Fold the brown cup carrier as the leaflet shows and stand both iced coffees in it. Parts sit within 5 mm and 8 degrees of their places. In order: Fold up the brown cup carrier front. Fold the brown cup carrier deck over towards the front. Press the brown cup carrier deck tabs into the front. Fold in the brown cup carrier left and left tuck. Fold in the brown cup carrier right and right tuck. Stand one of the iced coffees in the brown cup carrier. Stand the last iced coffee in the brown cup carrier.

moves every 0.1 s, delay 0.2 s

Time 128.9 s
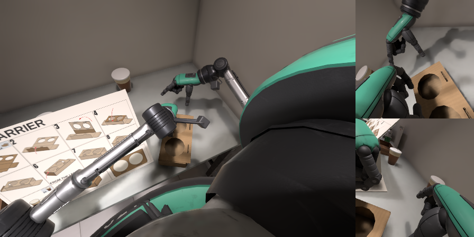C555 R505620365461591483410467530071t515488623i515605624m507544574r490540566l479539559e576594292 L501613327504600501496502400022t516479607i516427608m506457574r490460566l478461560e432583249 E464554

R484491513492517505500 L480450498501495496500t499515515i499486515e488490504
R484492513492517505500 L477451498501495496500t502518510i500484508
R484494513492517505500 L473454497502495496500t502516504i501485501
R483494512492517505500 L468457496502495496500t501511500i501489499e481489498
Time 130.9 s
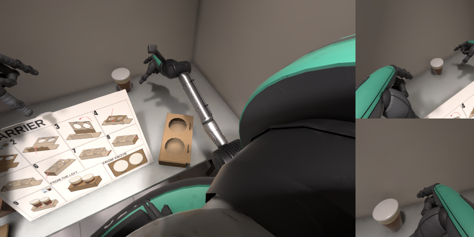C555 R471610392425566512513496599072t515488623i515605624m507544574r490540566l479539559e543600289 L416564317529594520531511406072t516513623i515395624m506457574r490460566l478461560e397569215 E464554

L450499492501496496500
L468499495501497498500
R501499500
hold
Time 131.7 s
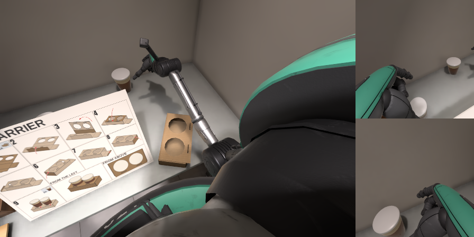C555 R469609394425564517522500597072t515488623i515605624m507544574r490540566l479539559e539600289 L397564314532592523537511408072t516513623i515395624m506457574r490460566l478461560e395568208 E464554

hold
Rt500497499i501504499m499500504r500500501
Rt500490495i502512494m499508519r499501513l500500502
Rt498483490i504517490m497540539r497520538l499505527
Rt501481487i505519486m494573532r495562545l495535545
Rt501486488i504515488m498573511r497579526l491577527
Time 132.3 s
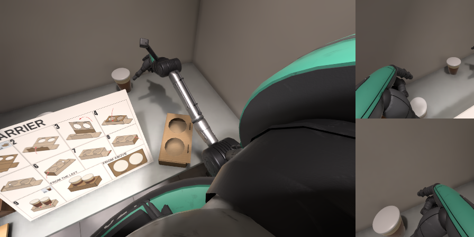C555 R469609394425564517522500597084t515481620i516612621m507548588r490540575l479539562e539600289 L397564314532592523537511408072t516513623i515395624m506457574r490460566l478461560e395568208 E464554

Rt501492493i502510490m503542496r500569498l491576498
Rt499497497i501504496m503519493l496544482
Rt499499499r501513493l500513488
Rt499500499i500499500l500506493
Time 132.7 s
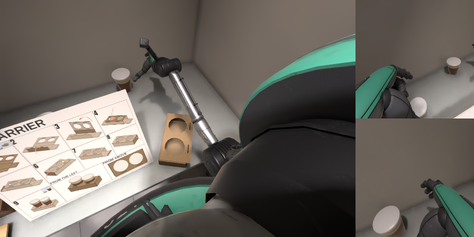C555 R469609394425564517522500597096t515464607i521631607m503626610r487628607l469619591e539600289 L397564314532592523537511408072t516513623i515395624m506457574r490460566l478461560e395568208 E464554

hold
Rt501500499
Rl500502497
hold
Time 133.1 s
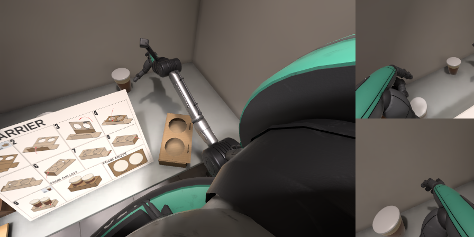C555 R469609394425564517522500597096t514464606i521629607m504630608r487631605l470624585e539600289 L397564314532592523537511408072t516513623i515395624m506457574r490460566l478461560e395568208 E464554

hold
Rl499502497
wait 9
R495505501t500502502i500498502m500498502r501498502l501497503e504499504
R490510501t500507507i500493506m500493506r501492506l502495506e507499508
R488512502t500512510i500488510m500488510r500487510l501495506e508498511
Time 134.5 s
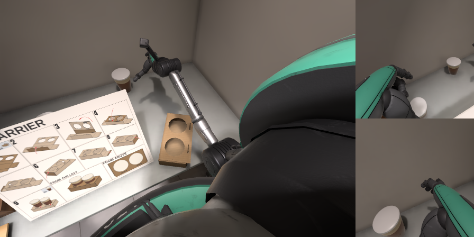C555 R468610394425564517522500597096t515464606i521629608m504630609r487630605l470622588e539600290 L397564314532592523537511408072t516513623i515395624m506457574r490460566l478461560e395568208 E464554

R488512502i500489508m500490508l501495504e507497511
R488512503t500507505i500494504r500496504e506496512
R489512502t500501502i500497501m500499500r500498501l500499501e505497511
R493507501t500509504i500491504m500496501
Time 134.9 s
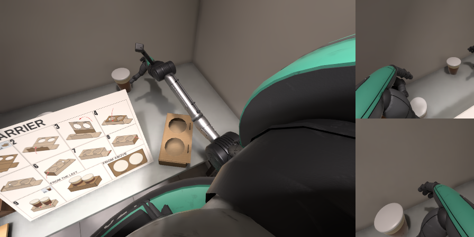C555 R463615395425564517522500597096t515476616i521617617m504618619r487618615l473612597e542599295 L397564314532592523537511408072t516513623i515395624m506457574r490460566l478461560e395568208 E464554

Rt500497497i500500501m500499500
Rt500499499
Rt500509503i500497501m500497501
Rt500499500i500501499m500501500
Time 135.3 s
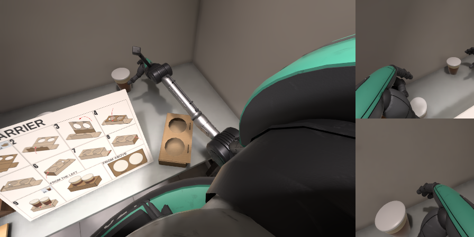C555 R461616395425564517522500597096t515477617i521615619m504616619r487617615l472614595e543598296 L397564314532592523537511408072t516513623i515395624m506457574r490460566l478461560e395568208 E464554

Rt500497499
hold
hold
hold
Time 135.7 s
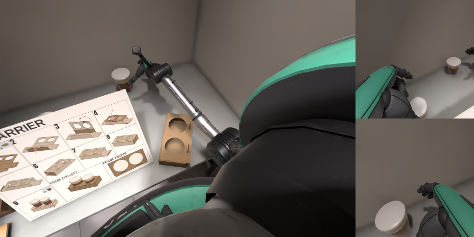C555 R461616395425564517522500597096t515477617i521616618m504617619r487617615l472614595e543598296 L397564314532592523537511408072t516513623i515395624m506457574r490460566l478461560e395568208 E464554

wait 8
R483510507t500504502i500498502m500498502r500499501l500497502e496493515
R467520514t500506503i500495503m500495503r500497503l500495504e488485529
R461523516i500494503m500495503r500496503l500495503e482482532
R466518512500500499500i500493504m500495503r500495503l500495503e481483525
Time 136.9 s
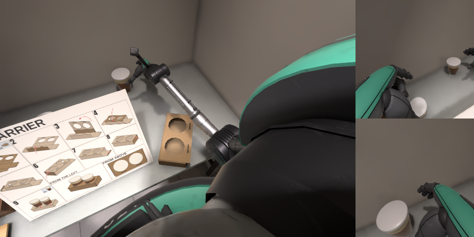C555 R455620398425564517522500597096t515480619i521614620m504615621r488616616l472611598e540596302 L397564314532592524537511408072t516513623i515395624m506457574r490460566l478461560e395568209 E464554

R473511507t500502501m500495503r500494503l500496503e484486519
R481505504t500503501i500499500m500499500r500495503e489489514
R491502501t500509503i500496501m500498500l500499501e495494507
Rt500501500i500499500m500498501
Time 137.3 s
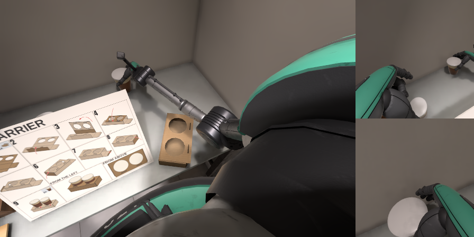C555 R443626402425564517522500598096t515484621i521608623m504609624r488609620l472606601e534590310 L397564314532592523537511408072t516513623i515395624m506457574r490460566l478461560e395568208 E464554

Rt500502500m500499500
Rt500509502i500495502m500497501r500496500l500497502
Rt500501501i500498501m500497501r500494500l500496503
Rt500503502i500493501m500491501r500490500l500492504
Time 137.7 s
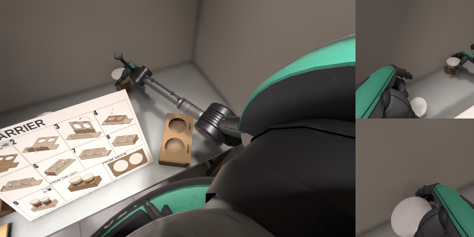C555 R443626402425564517522500597096t515490622i521605624m504607624r488607621l472605602e534589311 L397564314532592523537511408072t516513623i515395624m506457574r490460566l478461560e395568208 E464554

Rt500503501i500490501m500490501r500487500l500493503
Rt500506501i500486501m500487501r500487500l500496502
Rt500506500i500489500m500488500r500494500l500500501
Rt500503500i500501500m500495500r500496500l500496502
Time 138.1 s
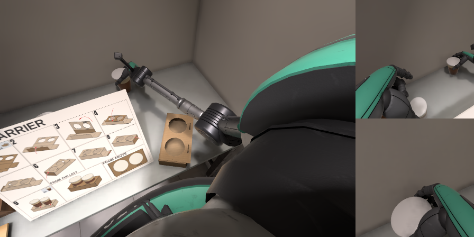C555 R443626402425565517522500597088t515494624i521596625m504598625r488594621l472597606e534589311 L397564314532592523537511408072t516513623i515395624m506457574r490460566l478461560e395568208 E464554

Rt500499500m500496500l501492503
Rt500512502i500493501m500498500r500496500l501492502
Rt501524501i500486500m500495499l500496501
Rt502533499i500482499m500493499
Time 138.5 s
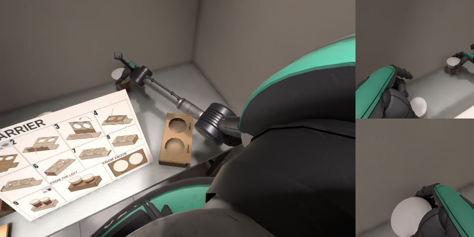C555 R443626402426565517522500597079t515497624i521593626m504589625r488587621l473587610e534589311 L397564314532592523537511408072t516513623i515395624m506457574r490460566l478461560e395568208 E464554

Rt502530499i500483500m500492499
Ri500481500m500489499r500495500l499503499
Rt501527499
hold
hold
R500499500
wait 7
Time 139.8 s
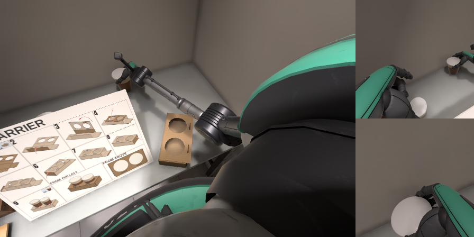C555 R443626402426565517522500597074t515501625i521591625m504589625r488585621l473584611e534589311 L397564314532592523537511408072t516513623i515395624m506457574r490460566l478461560e395568208 E464554

hold
hold
hold
hold
hold
hold
hold
hold
hold
hold
hold
hold
hold
hold
hold
hold
hold
hold
Rt500527499i499481500m501490499
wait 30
Rt502527499m500490499l500501499
hold
hold
hold
hold
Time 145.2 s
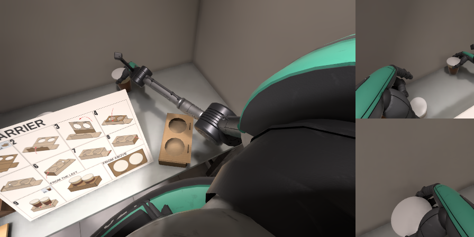C555 R443626402426565517522500597074t515501624i520591625m504589625r488585621l473584611e534589311 L397564314532592523537511408072t516513623i515395624m506457574r490460566l478461560e395568208 E464554

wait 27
R504480497500499500500
R510463494500498500500
R523461487500496501500
R535473478500494501500m500492500r501499500l499503499
R543483473500492500500i500484500r501502500
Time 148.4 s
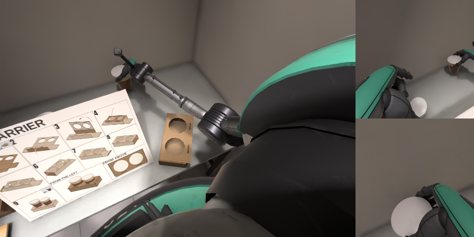C555 R445617400425565516521500598072t514502624i520589625m504588625r488583621l473584611e541590311 L397564314532592523537511408072t516513623i515395624m506457574r490460566l478461560e395568208 E464554

R545486472500492500500e560499493
R545489472499492500500r499501500e561493493
R542490473499492501500r499498500e557489492
R527493482e537491495
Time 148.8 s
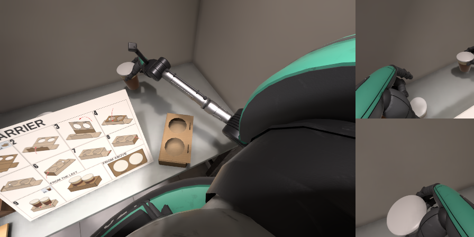C555 R462610390424565509512500599071t513503625i520589626m504587626r488584621l473583611e564591307 L397564314532592523537511408072t516513623i515395624m506457574r490460566l478461560e395568208 E464554

R511496492e516495499
Rt504525499i500483499r500502500e503498501
R499499500500499500500
hold
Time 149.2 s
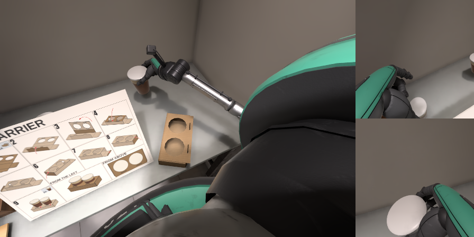C555 R471608384424564505506500600071t513503625i520589626m504587626r488582621l473583611e573589306 L397564314532592523537511408072t516513623i515395624m506457574r490460566l478461560e395568208 E464554

R501498500r500498500
hold
hold
Rr500502500
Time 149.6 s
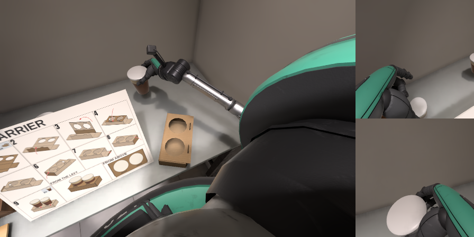C555 R471608384424564504505500600071t514503625i520589626m504587626r488583621l473583611e573589306 L397564314532592523537511408072t516513623i515395624m506457574r490460566l478461560e395568208 E464554

hold
hold
Rr500498500
hold
hold
Rt504525499m500494499r500502500
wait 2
Rr500498500
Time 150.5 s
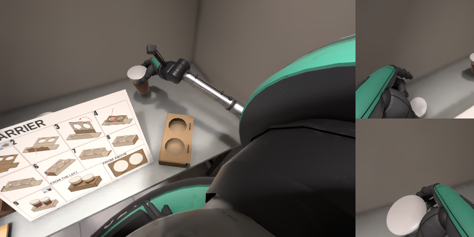C555 R471608384424564504505500600070t515503625i520589625m504587625r488584621l473584611e573589306 L397564314532592523537511408072t516513623i515395624m506457574r490460566l478461560e395568208 E464554

hold
hold
Rr500502500
hold
hold
Rr500498500
hold
hold
Rr500502500
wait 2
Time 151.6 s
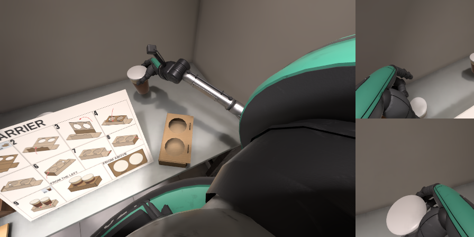C555 R471608384424564504505500600070t515503625i520589625m504587625r488582621l473584611e573589306 L397564314532592523537511408072t516513623i515395624m506457574r490460566l478461560e395568208 E464554

Rr500498500
hold
hold
Rt503525499r500502500
hold
hold
Rr500498500
hold
hold
Rt502525499r500502500l500502499
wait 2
Rr500498500
hold
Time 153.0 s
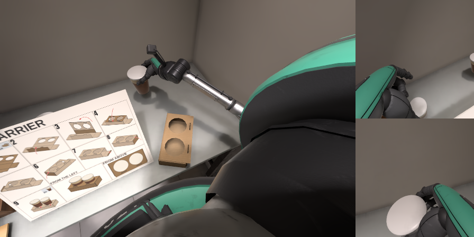C555 R471608384424564504505500600071t514503625i520589625m504587625r487584621l474583611e573589306 L397564314532592523537511408072t516513623i515395624m506457574r490460566l478461560e395568208 E464554

hold
Rr500502500
hold
hold
Rt504525499m500494500r500498500
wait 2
Rr500502500
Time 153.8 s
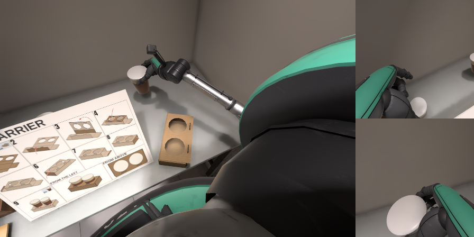C555 R471608384424564504505500600071t514503625i520589625m503587626r488583621l474583611e573589306 L397564314532592523537511408072t516513623i515395624m506457574r490460566l478461560e395568208 E464554

hold
hold
Rt503525499r500498500
hold
hold
Rr500502500
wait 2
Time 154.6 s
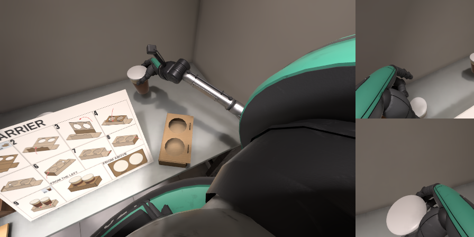C555 R471608384424564504505500600071t515503625i520589625m503587626r487584621l474584611e573589306 L397564314532592523537511408072t516513623i515395624m506457574r490460566l478461560e395568208 E464554

Rr500498500
hold
hold
Rr500502500
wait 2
Rr500498500
hold
Re493507493
R500498500t502525499r500502500e484516484
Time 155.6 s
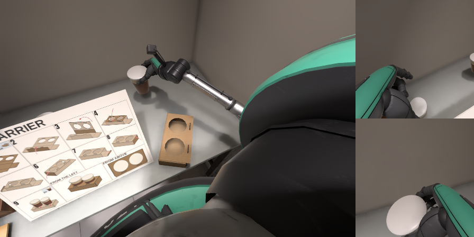C555 R471608384424564504505500600071t515503625i520589625m503587626r488583622l474584611e573589306 L397564314532592523537511408072t516513623i515395624m506457574r490460566l478461560e395568208 E464554

Re477520478
R499497500e473519477
Rt503525499r500498500e470517476
R500497500e468515476
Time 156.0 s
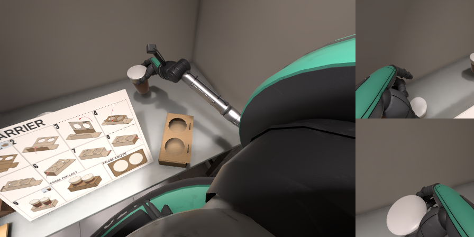C555 R471608384424564504505500600071t514503625i520589625m503587626r487584622l473584611e565595298 L397564314532592523537511408072t516513623i515395624m506457574r490460566l478461560e395568208 E464554

R500498500501500500500e467513477
Rm501494499r500502500e468510479
hold
Re490501494
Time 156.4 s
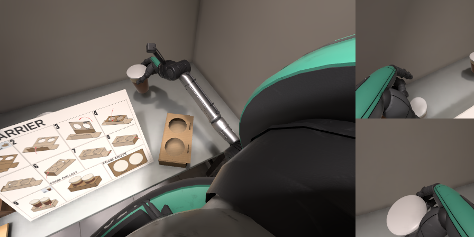C555 R471608384424564503505500600071t514503625i520589625m504587626r487583622l473584611e552600289 L397564314532592523537511408072t516513623i515395624m506457574r490460566l478461560e395568208 E464554

Rt504525499r500498500l499502499
R501498500
hold
Ri499483500r500502500
